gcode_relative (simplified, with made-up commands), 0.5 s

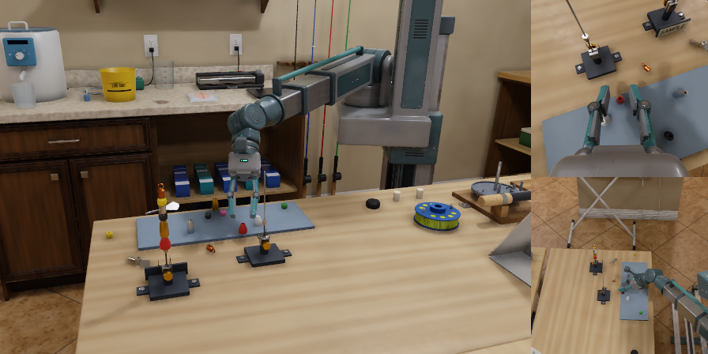R 387 709 63, -4 70 -71, 100 6 0, 32. Base. Camera 263 1637 496, 7 -93 -35, -100 -8 1

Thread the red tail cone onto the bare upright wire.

G91 G1 X0.6 Y-0.2 Z-33.1
